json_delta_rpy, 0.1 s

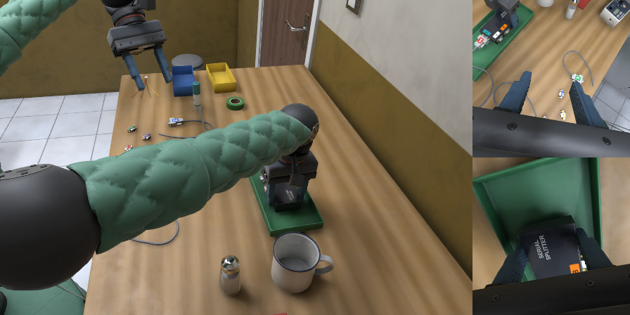R 911 -50 22, 0 0 -100, -99 -16 0, 64. L 615 77 266, 35 -55 -76, -84 -54 0, 54. Camera 748 -628 621, 6 77 -63, 100 -6 2

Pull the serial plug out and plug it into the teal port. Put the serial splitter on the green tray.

{"right": {"grip": 0.70}}
